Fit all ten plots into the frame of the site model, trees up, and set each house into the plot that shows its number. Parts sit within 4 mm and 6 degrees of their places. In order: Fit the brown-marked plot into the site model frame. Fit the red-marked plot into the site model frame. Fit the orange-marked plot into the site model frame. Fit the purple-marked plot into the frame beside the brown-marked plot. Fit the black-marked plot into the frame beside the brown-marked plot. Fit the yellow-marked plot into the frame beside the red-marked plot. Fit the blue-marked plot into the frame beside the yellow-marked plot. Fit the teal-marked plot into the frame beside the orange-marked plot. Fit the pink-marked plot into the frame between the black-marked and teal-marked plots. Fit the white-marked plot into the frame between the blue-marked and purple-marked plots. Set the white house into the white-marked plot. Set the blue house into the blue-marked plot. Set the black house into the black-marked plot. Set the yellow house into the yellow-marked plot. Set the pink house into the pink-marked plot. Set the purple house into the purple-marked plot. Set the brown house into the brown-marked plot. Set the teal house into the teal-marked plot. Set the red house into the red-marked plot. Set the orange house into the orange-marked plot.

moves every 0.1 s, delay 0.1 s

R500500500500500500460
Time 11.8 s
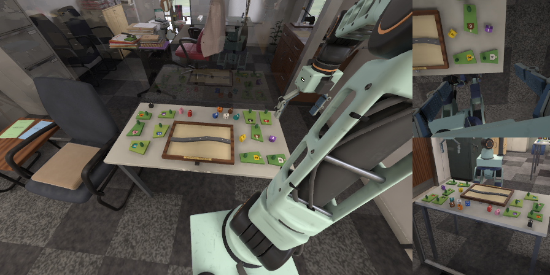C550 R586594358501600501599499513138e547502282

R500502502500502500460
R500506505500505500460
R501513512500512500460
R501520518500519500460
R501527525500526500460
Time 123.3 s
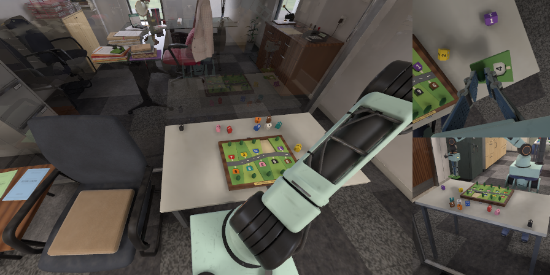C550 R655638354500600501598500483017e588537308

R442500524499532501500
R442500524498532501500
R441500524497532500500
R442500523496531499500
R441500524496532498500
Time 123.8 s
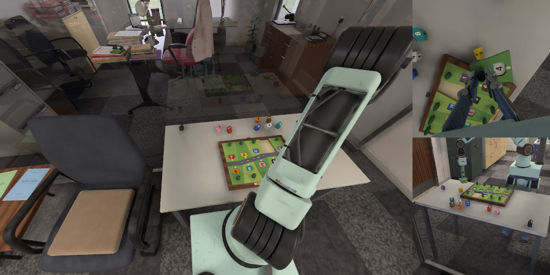C550 R622638367501600498571498430017e566526316

R442500523497532498500
R443502523497531498500
R448506521497528498500
R461517515497521498500
R477525509498513498500
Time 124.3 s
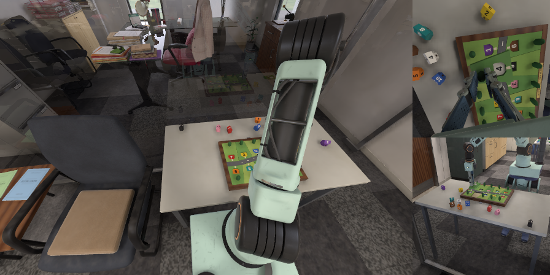C550 R594639378502600492526492404017e545525324

R490523504499507499500
R496515501
R499507500
hold
hold
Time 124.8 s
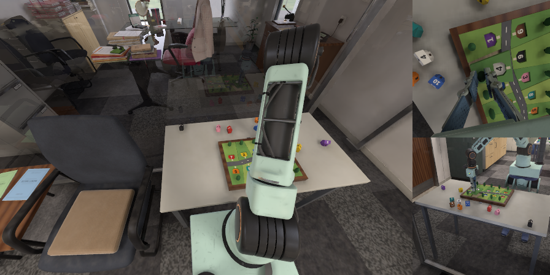C550 R587649381503599490514490402017e542529330

hold
R500507501499499500500
R500513501499498500500
R500514501
R500509500
R500506500
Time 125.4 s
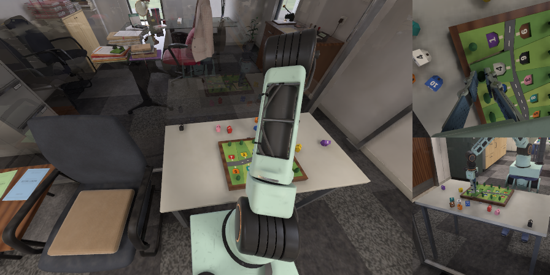C550 R587652381503599489516489402017e542532332

R500504501
R499502503
R499501505
R500500503502500500500
R500500500504500500500
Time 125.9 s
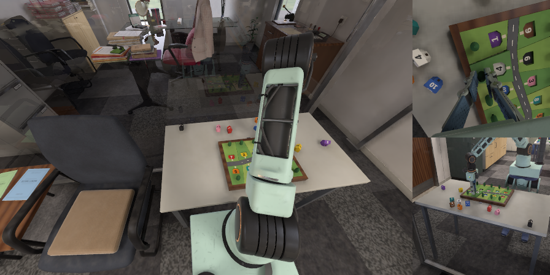C550 R587655382503599489516489402017e543534333

R500501499506500501500
R500501499506500501500
R500502499505500501500
R500503499504500501500
R500504499
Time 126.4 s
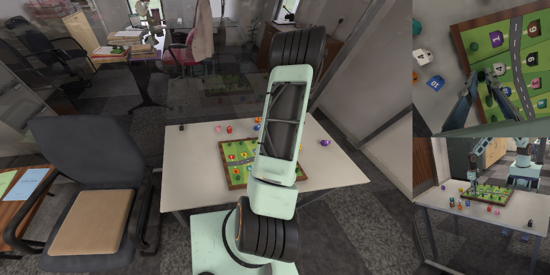C550 R587656381502600498516498401017e545530329

R500504499501500500500
R500503500
R500501500
hold
hold
R500501500500500500520
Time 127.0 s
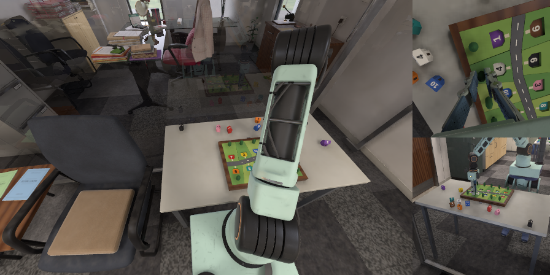C550 R587657381501600501516501401017e546529329

hold
hold
hold
hold
hold
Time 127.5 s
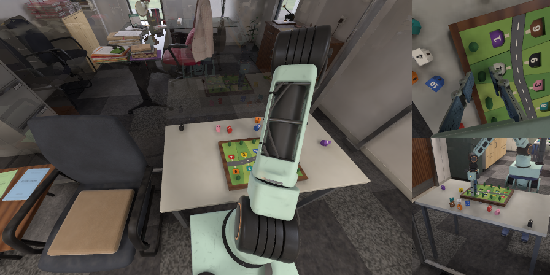C550 R587657381501600501516501401038e546529329

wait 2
R500495500500500500508
R500488500
R500478500
R501472501500498500500
R503476506500491500500
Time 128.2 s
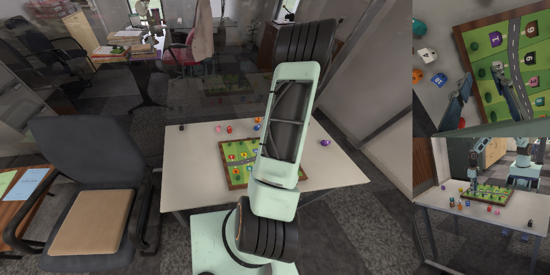C550 R588650381502600501516501401046e545527326

R505484513500482501500
R509491520500470501500
R511496525500462500500
R512500528500457500500
R512502530500456500500
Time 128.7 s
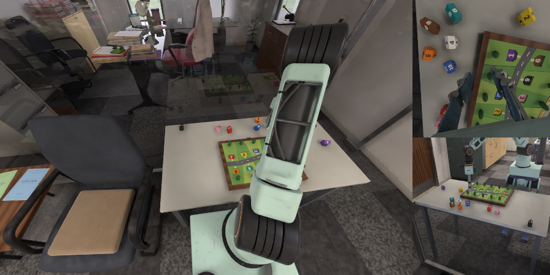C550 R592644391501600501562500422046e549527326

R513503530500455500500
R512503529501455500500
R511503528501456501500
R510503526501459500500
R509503522501466500500
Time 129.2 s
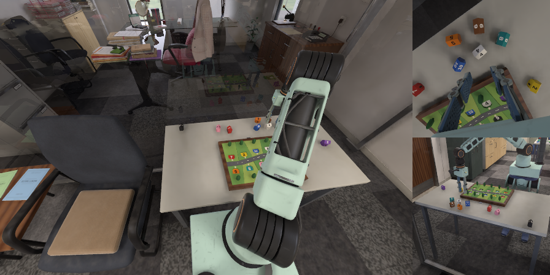C550 R598645406500600501600500495046e561541333

R507502517500473500500
R505501511500481500500
R502501507501489500500
R502500503
hold
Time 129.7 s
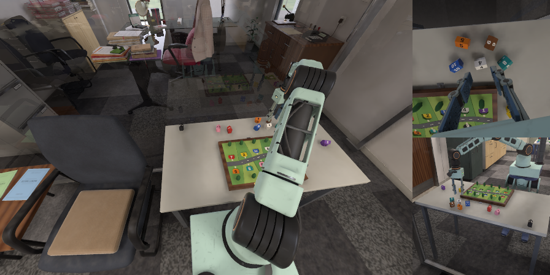C550 R601646414499600501594500533046e566551336

hold
hold
R499505502
R498512505
R498521506
R498526506500500499500
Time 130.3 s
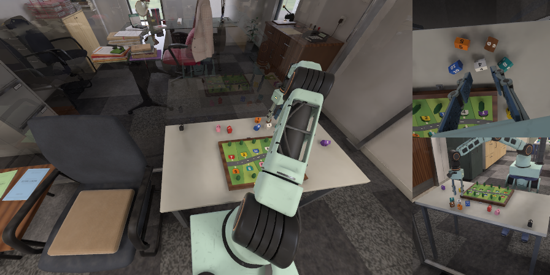C550 R601648414499600501594500533046e566553337

R498526503
R499522501
R500515500
R500508500
R500504500
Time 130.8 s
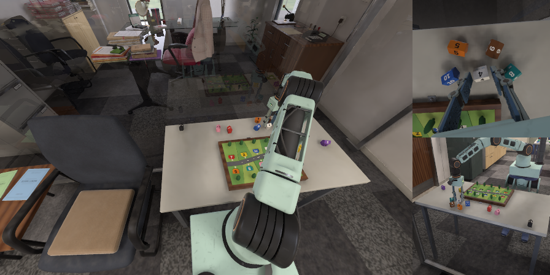C550 R600660416500600501594500533046e566560340

hold
hold
hold
R500499501500500500478
hold
R500500500
